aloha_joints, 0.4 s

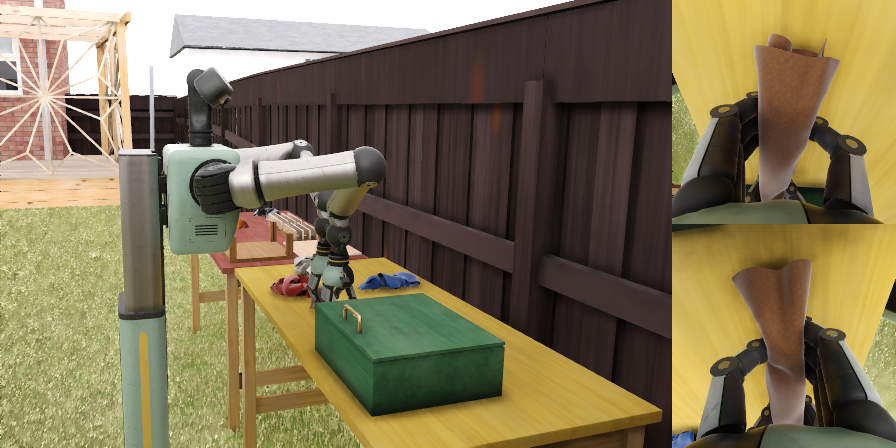R joints 102 18 -120 114 -62 1 3, 424 -73 53, -2 0 -100, -100 0 2, 5, tips 0 -18 145, 23 4 146, 0 4 146, -23 4 147. L joints 99 18 -117 112 -65 0 3, 428 63 52, -2 1 -100, 100 1 -2, 24, tips 0 26 144, 23 -12 145, 0 -16 146, -23 -16 146. Torso joints 749. Base. Camera -126 -1734 634, 31 94 -18, 95 -31 1
[1.733, 0.313, -2.036, 1.959, -1.136, 0.005, 0.046, 0.19, 0.000, 0.026, 0.144, 0.023, -0.012, 0.145, 0.000, -0.016, 0.146, -0.023, -0.016, 0.146, 1.782, 0.321, -2.096, 1.995, -1.077, 0.016, 0.051, 0.04, 0.000, -0.018, 0.145, 0.023, 0.004, 0.146, 0.000, 0.004, 0.146, -0.023, 0.004, 0.147, 0.749, 0.000, 0.000, 0.000]

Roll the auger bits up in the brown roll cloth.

[1.767, 0.315, -2.017, 1.895, -1.156, 0.069, -0.011, 0.07, 0.000, 0.012, 0.140, 0.023, -0.008, 0.144, 0.000, -0.008, 0.144, -0.023, -0.009, 0.144, 1.815, 0.329, -2.079, 1.945, -1.091, 0.061, 0.002, 0.03, 0.000, -0.017, 0.144, 0.023, 0.003, 0.146, 0.000, 0.003, 0.145, -0.023, 0.003, 0.147, 0.749, 0.000, 0.000, 0.000]
